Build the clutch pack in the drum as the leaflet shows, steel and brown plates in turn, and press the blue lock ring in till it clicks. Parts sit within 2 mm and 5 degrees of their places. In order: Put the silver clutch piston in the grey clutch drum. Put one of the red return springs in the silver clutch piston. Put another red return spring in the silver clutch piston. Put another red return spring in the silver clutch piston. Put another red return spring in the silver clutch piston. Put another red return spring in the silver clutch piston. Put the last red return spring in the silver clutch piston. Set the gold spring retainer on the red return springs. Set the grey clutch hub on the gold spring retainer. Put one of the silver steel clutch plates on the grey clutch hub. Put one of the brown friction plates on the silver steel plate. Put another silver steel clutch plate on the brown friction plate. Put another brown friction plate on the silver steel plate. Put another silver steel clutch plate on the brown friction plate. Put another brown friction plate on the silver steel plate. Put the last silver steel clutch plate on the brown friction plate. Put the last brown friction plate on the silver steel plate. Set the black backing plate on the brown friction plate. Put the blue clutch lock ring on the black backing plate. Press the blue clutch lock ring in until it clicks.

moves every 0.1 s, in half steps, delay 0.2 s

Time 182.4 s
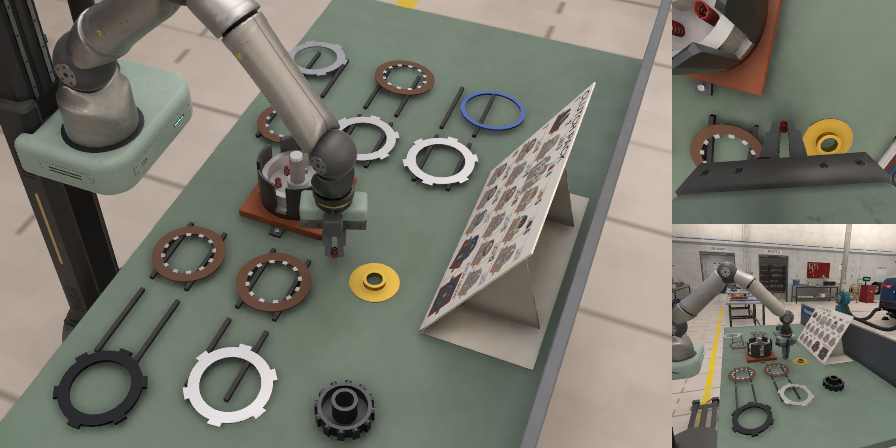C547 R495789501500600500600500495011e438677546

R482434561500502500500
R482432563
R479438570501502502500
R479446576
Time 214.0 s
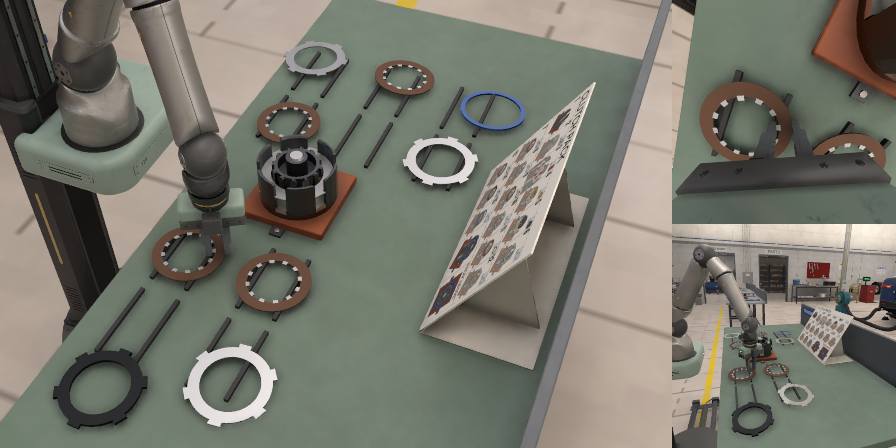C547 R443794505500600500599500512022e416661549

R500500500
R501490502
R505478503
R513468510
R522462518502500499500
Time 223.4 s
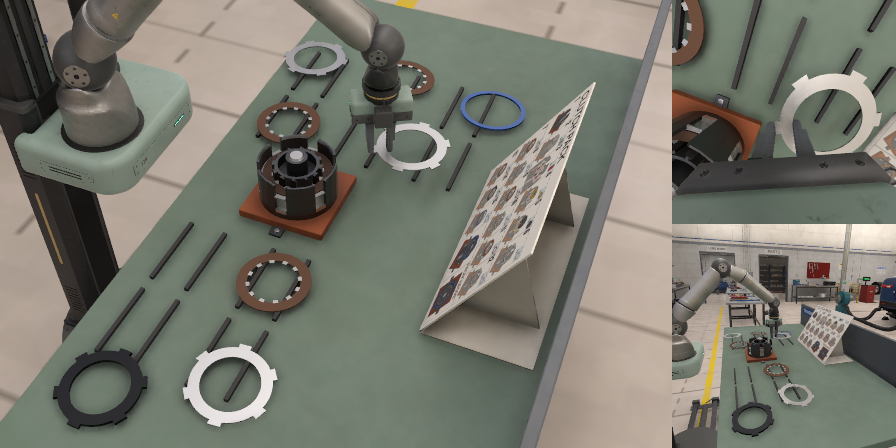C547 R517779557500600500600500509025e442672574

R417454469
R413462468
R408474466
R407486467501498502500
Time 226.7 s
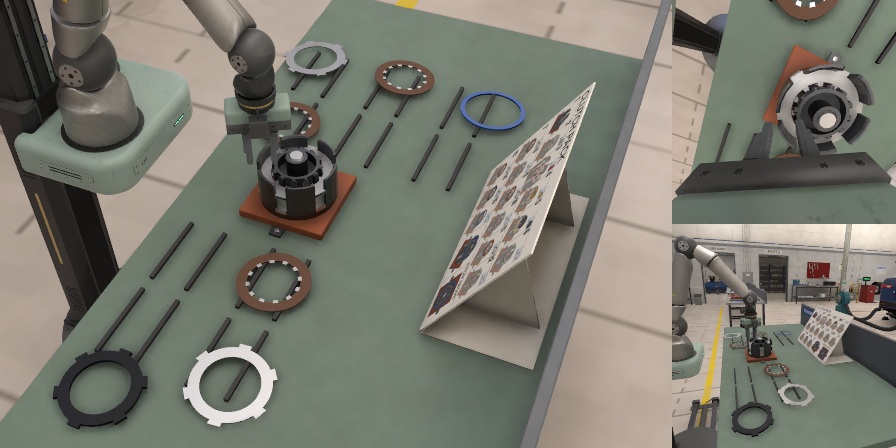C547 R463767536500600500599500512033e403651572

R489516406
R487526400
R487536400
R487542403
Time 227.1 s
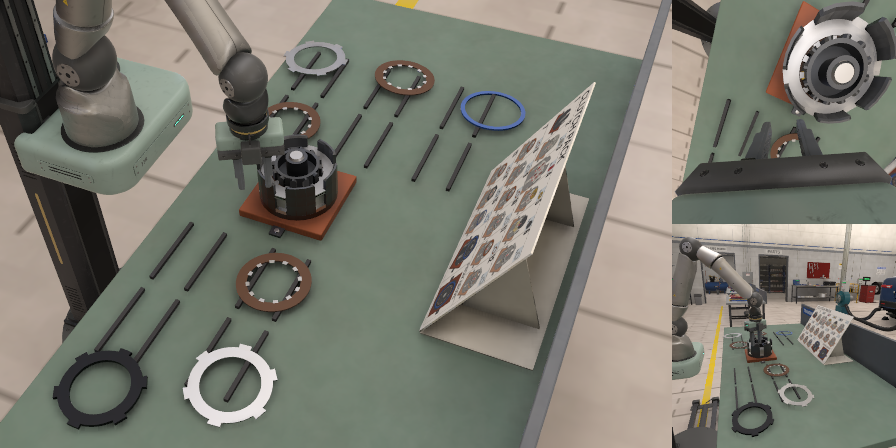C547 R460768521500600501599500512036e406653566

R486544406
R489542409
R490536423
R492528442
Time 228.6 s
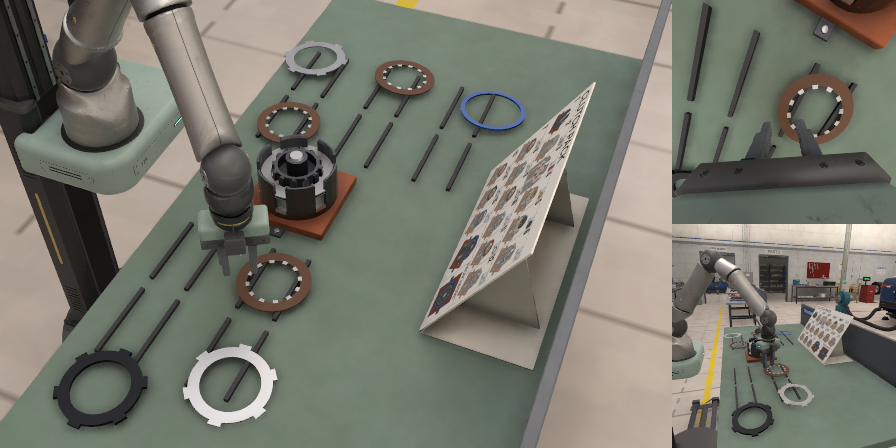C547 R455784485500600500599500512036e420666543

R500538503
R498534501
R499524498
R500514500
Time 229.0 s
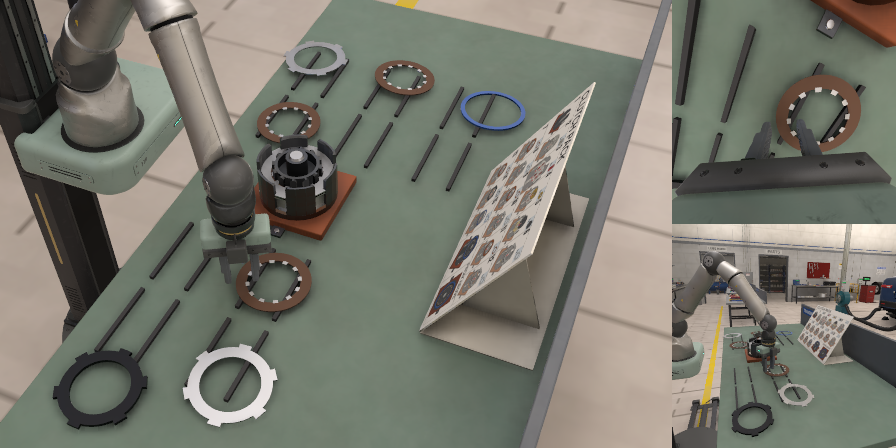C547 R455790485500600500599500512036e423668541

R501508502
hold
R500502500
R500502500500500500479
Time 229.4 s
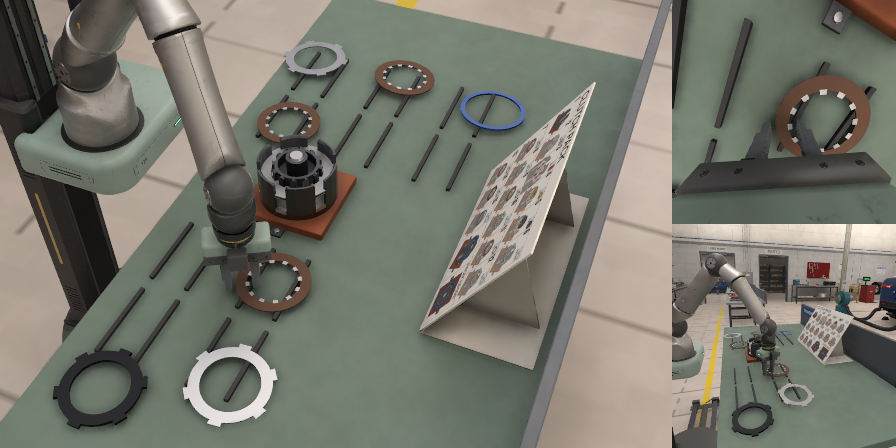C547 R455794485500600500599500512036e424670539

hold
hold
hold
hold
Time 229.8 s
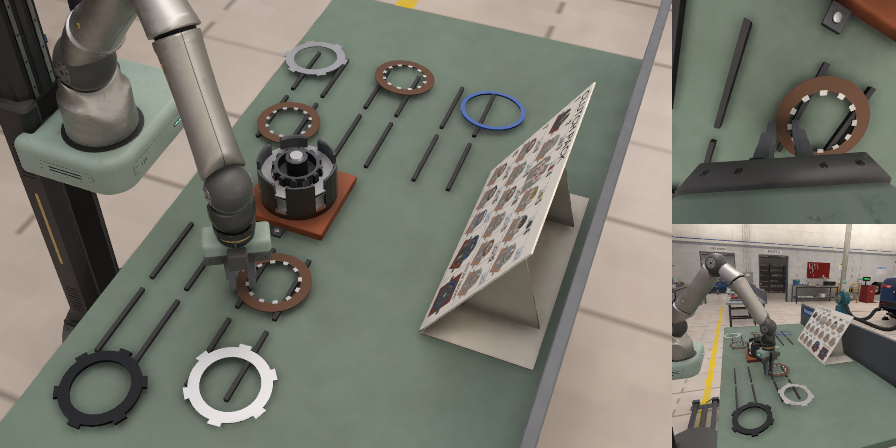C547 R455794485500600500599500512022e424670539

R500502500500502500492
hold
hold
R498490501
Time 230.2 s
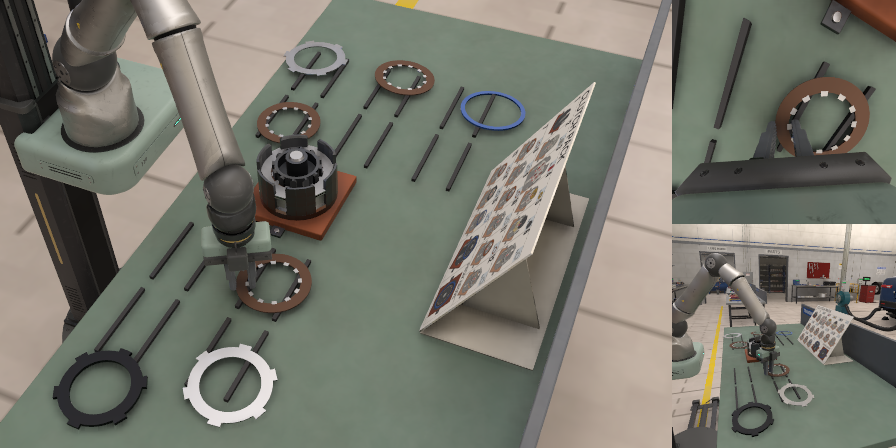C547 R455794485500600500599500511022e424670539

R501476504
R503462513498498501500
R504454525500498503500
R507440538500500503500
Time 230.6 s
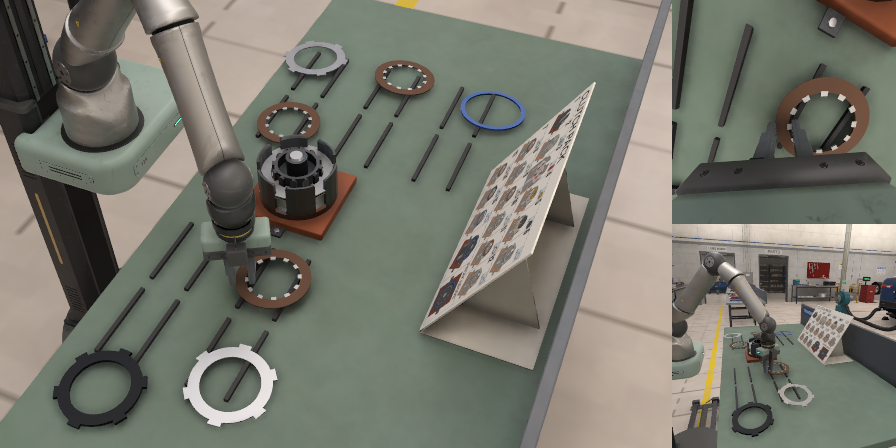C547 R455791485500600500599500511022e423669541

R508430548
R508426555500500503500
R509426559501500504500
R512440572501500504500
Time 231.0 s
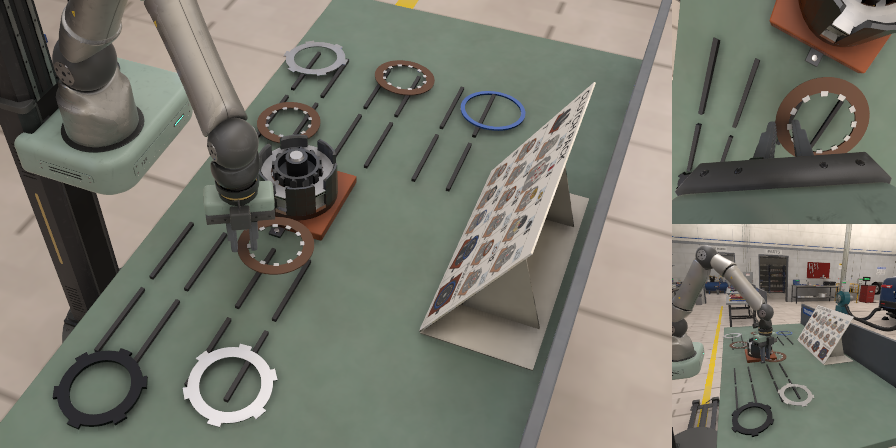C547 R457776495498600499599502512022e418662551

R513456584501500504500
R516470590500500503500
R517482592500500503500
R516492590501500504500
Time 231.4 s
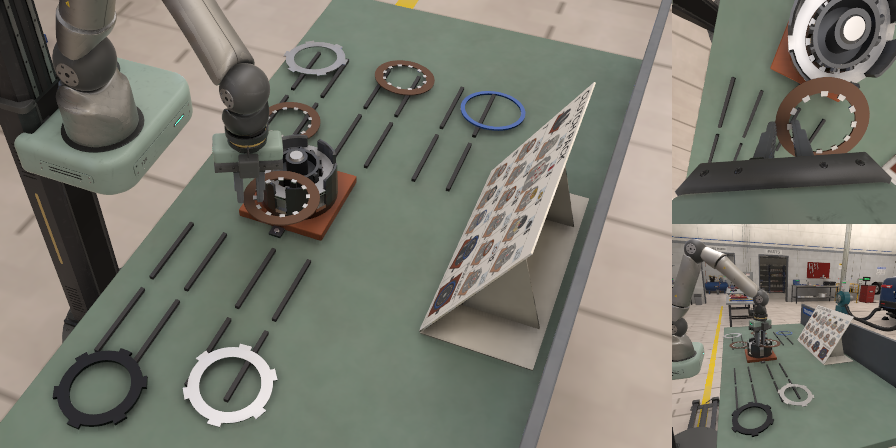C547 R460764512495600499599505512022e410655563

R515498586
R512502572500500503500
R508506555
R508508535
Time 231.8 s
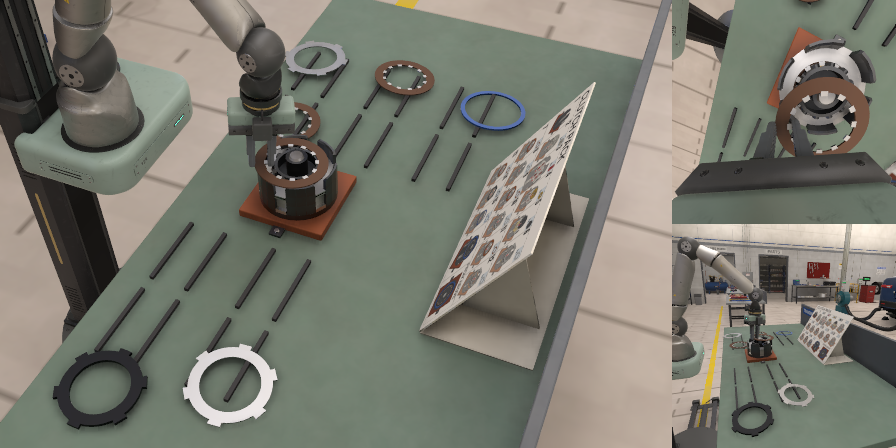C547 R463763531493600499599507512022e405652570

R505506519
hold
hold
R500500500
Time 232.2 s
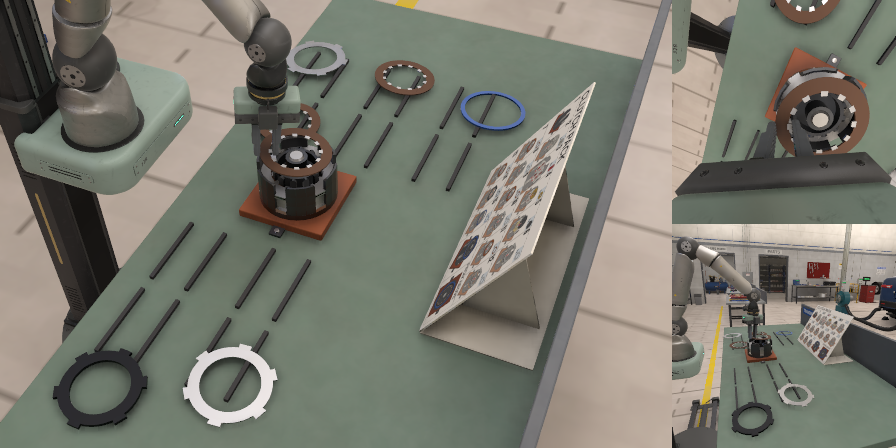C547 R465764538492600499599508512022e405652573

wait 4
R500506500500498500500
R500514500500496500500
R500520500500494500500
R500524500500494500500
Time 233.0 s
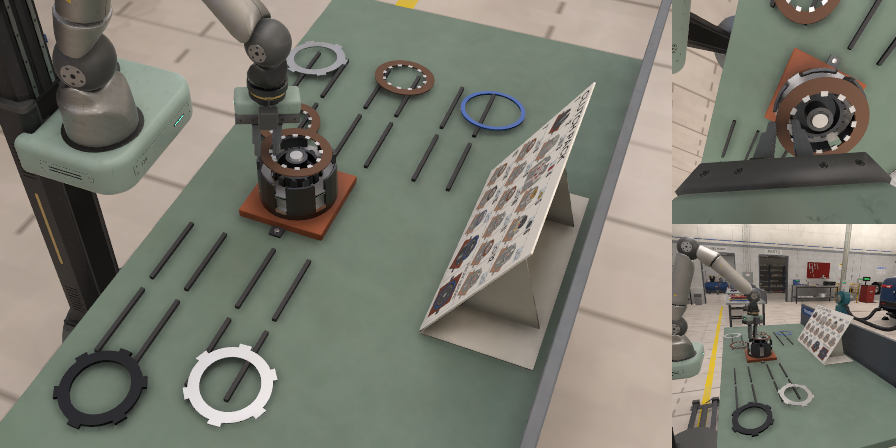C547 R465765538492600499599508512022e405652573

R500522500
R500516500
R500510500
R500506500
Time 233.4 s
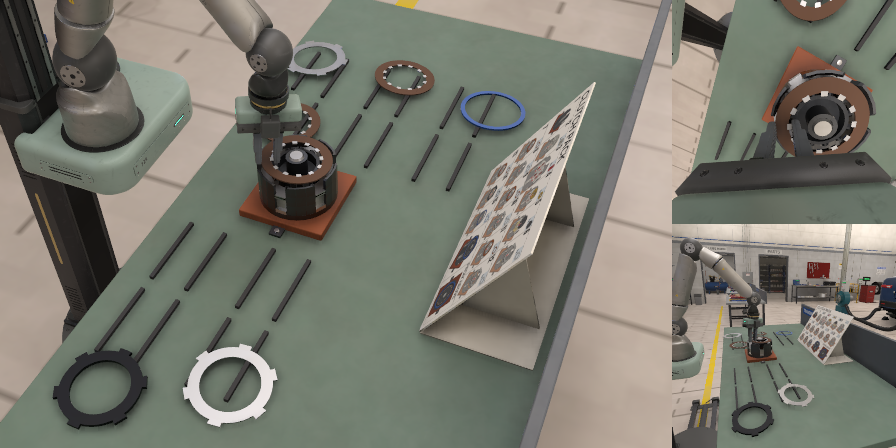C547 R465770538492600498598509516022e408653572

R500504500
R497502500
R497502500
R497504500500500500510
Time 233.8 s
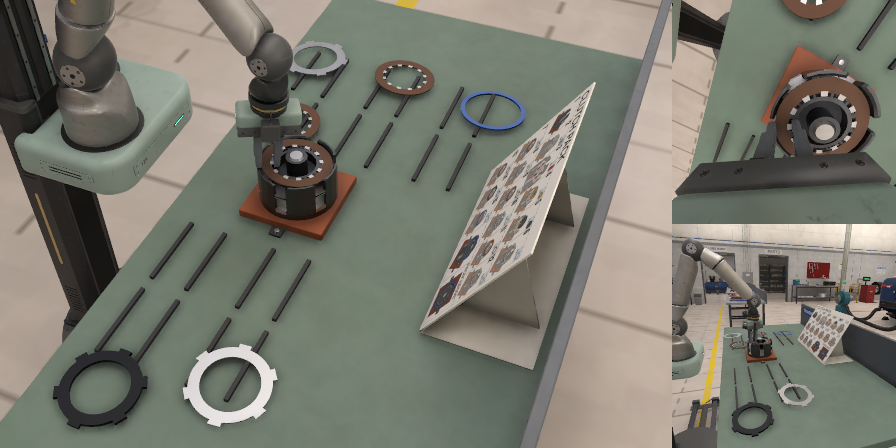C547 R465771538492600498598509516022e410653571

R497502500501500502509
hold
hold
hold
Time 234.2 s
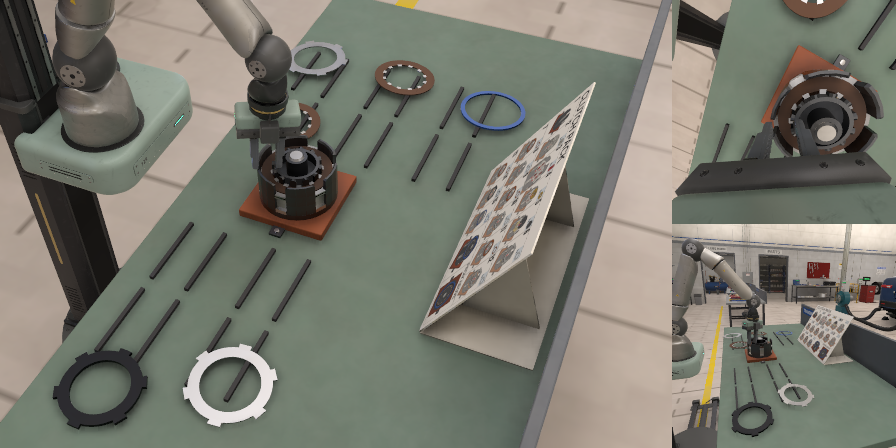C547 R464772538492600499598508516031e410653571

hold
R500484500
R500470500
R501466492
R501470479500498500500
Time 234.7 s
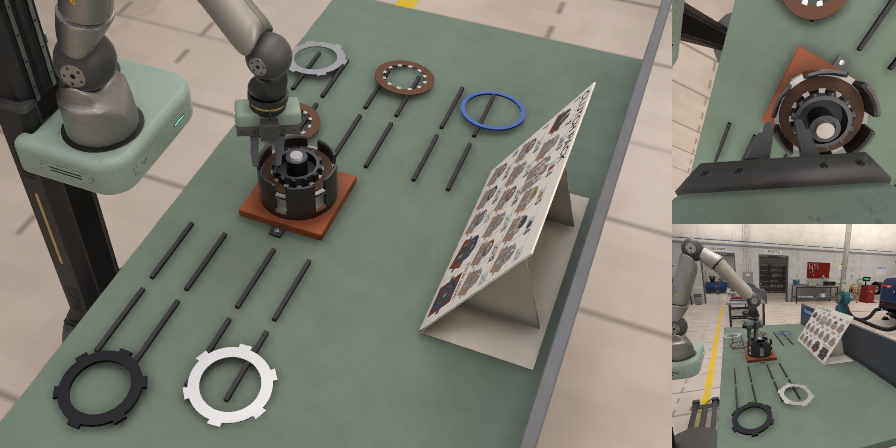C547 R464769538492600499598509516031e409653571

R502482452502498499500
R504496428503498497507
R504512409
R505520401502498499500
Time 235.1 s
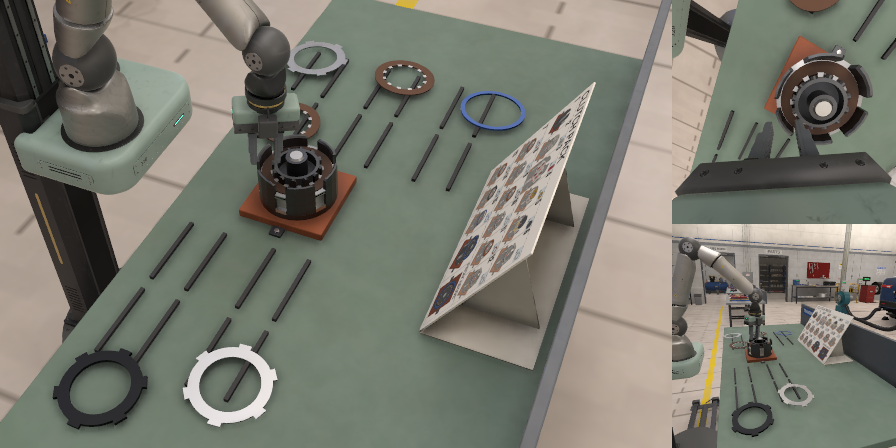C547 R465764530492600500598508517032e407652571

R506524398502498499500
R504524397502498499500
R506522398503498497500
R507524397
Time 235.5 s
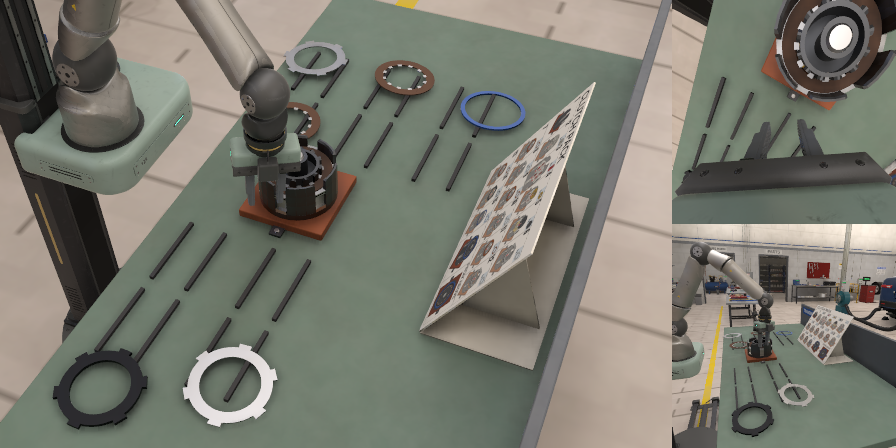C547 R466769508493600501598507519038e416657561

R506524398502498499500
R506522398502496499500
R504522397500496497500
R504524397500498497500
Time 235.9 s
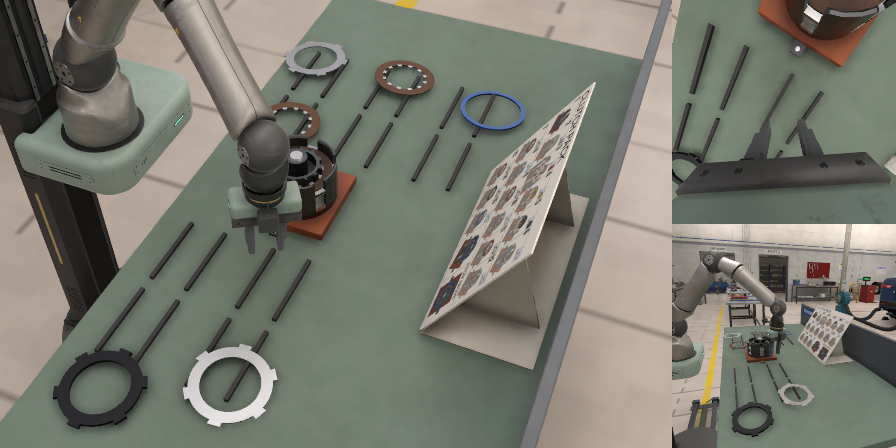C547 R467774485494600504598505520038e424666547

R506524398502498499500
R507524397502498499500
R506524398503498497500
R504522402
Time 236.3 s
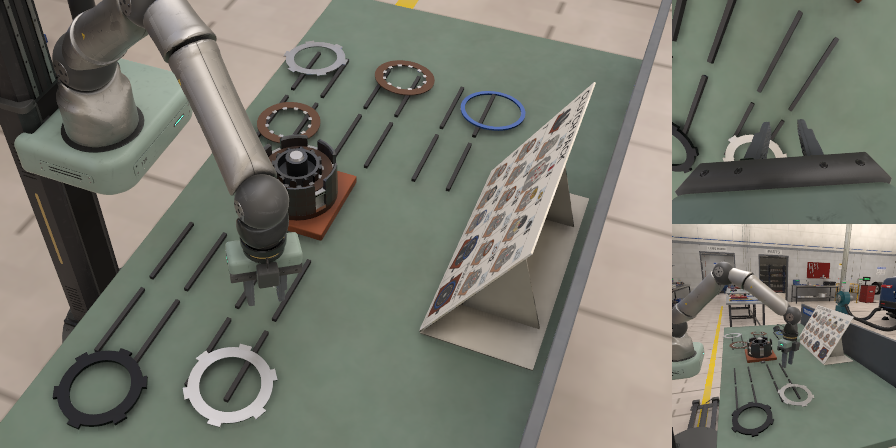C547 R468779462495600505597504523038e429679531

R505518417500498497500
R504514438
R503508462
R502504480500500500500
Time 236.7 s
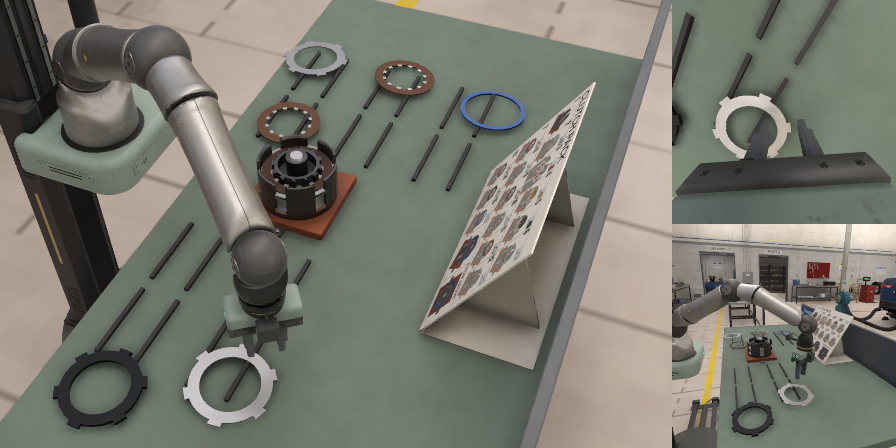C547 R469783444496600507597502524038e430696515

R501500492
hold
R500500500
hold
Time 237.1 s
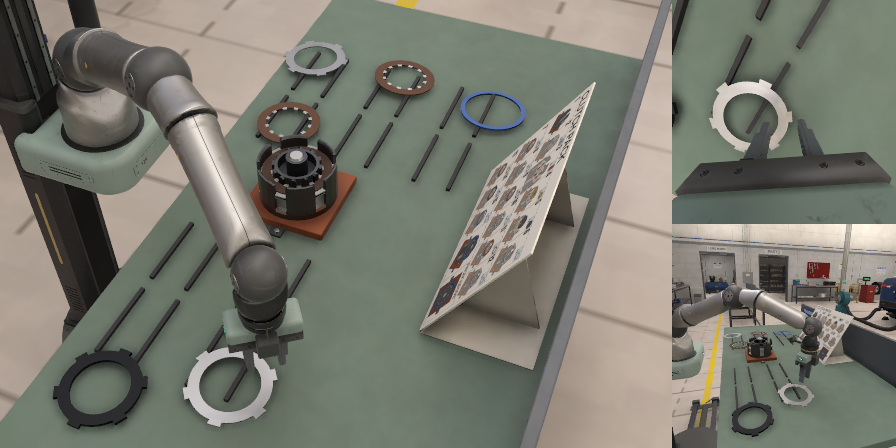C547 R469784438496600507597502524038e430703511

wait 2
R500510500
R500520500
R501532502
R500540503
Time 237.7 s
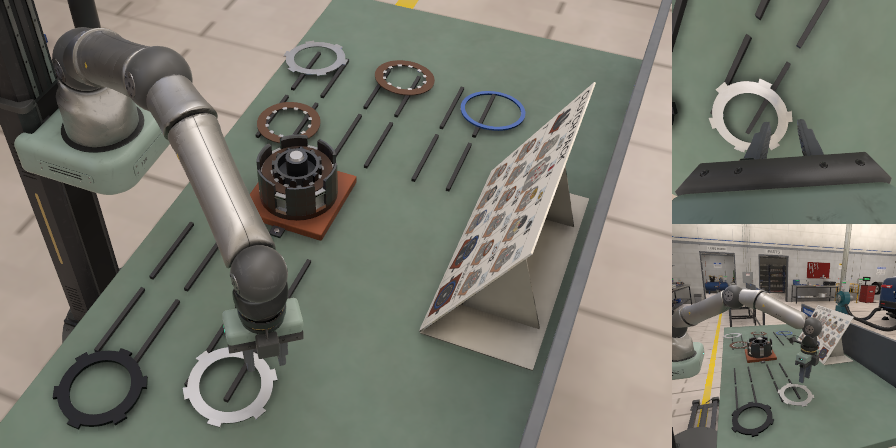C547 R469785438497600507597502524038e430703511

R501536502
R500524500
R500514500
R500508500
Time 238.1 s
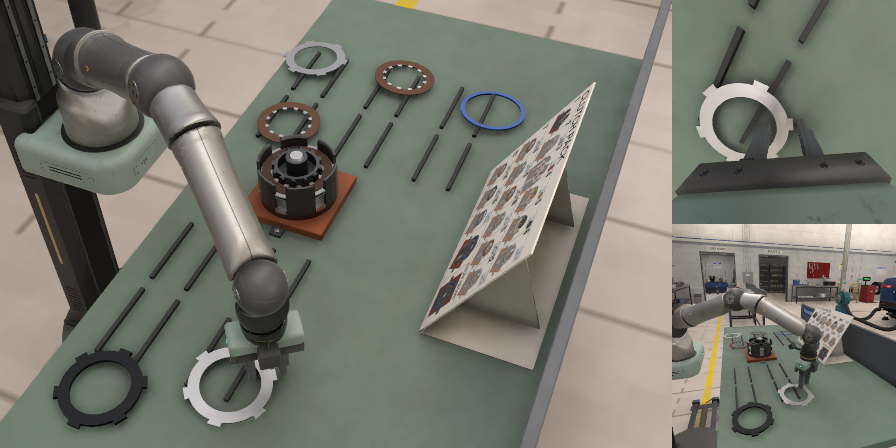C547 R469793438496600507597502524038e431706510

hold
hold
R500500500500500500479
hold
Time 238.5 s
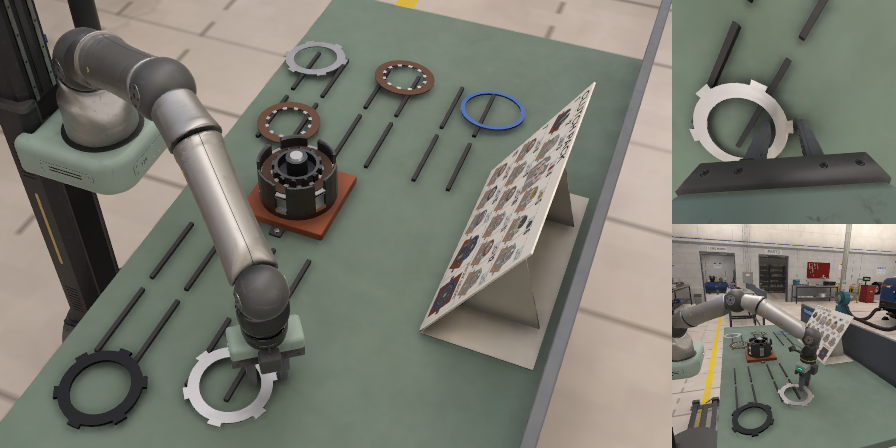C547 R469795438497600507597502524038e431707510

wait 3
R500500500500500500492
hold
hold
R500488500
R501474504
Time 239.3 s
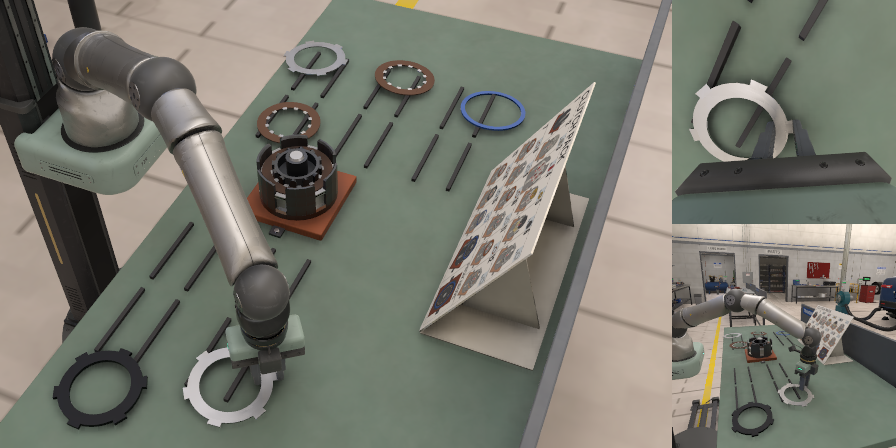C547 R469795438497600507597502524025e431707510

R501468514
R505468529498500501500
R513470554498502501500
R518468577498504501500
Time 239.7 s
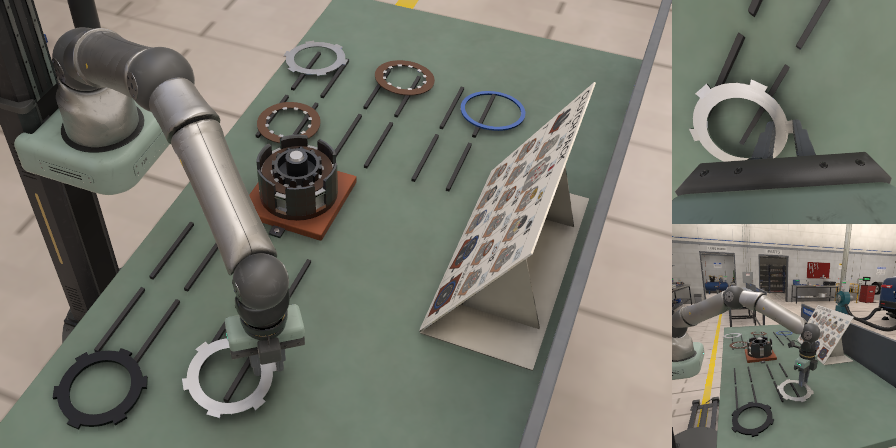C547 R469790441497600507597501524025e430703511

R521466591497504500500
R522466598
R522468601500504500500
R522468601500504500500
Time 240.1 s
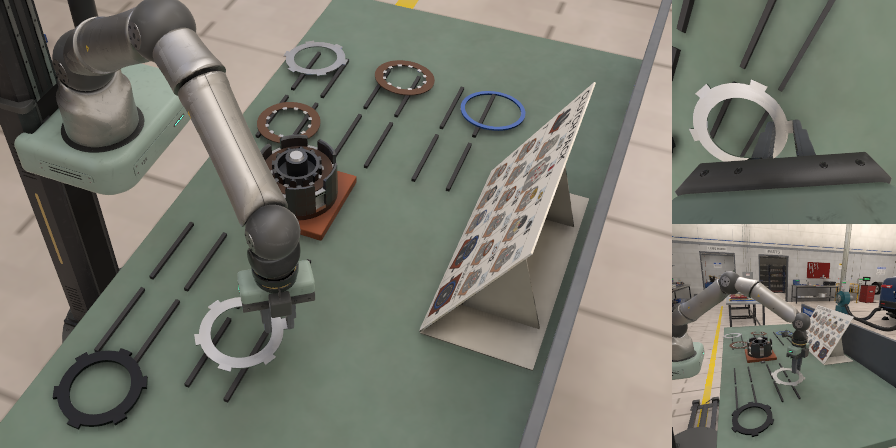C547 R474783458498600505598501522025e432689523

R522466601498504501500
R523466599497504500500
R523468599
R523468602500502500500
